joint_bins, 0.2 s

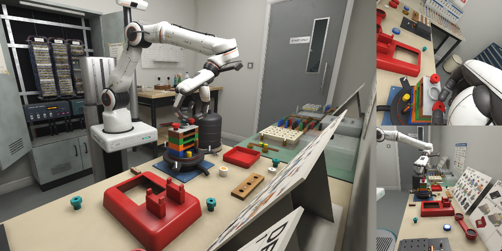R joints -23 27 79 -73 125 88, 589 89 170, -2 -4 -100, -30 -95 4, 8, tips 24 45 154, 25 87 156, 9 62 104, -14 57 93, -30 56 84. Torso joints 465. Base. Camera 1123 -361 361, -74 61 -29, 63 77 1

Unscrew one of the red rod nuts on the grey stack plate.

125 117 143 132 103 124 9 128 128 128 128 128 128 128 128 126 128 128 127 129 128 127 128 128 128 128
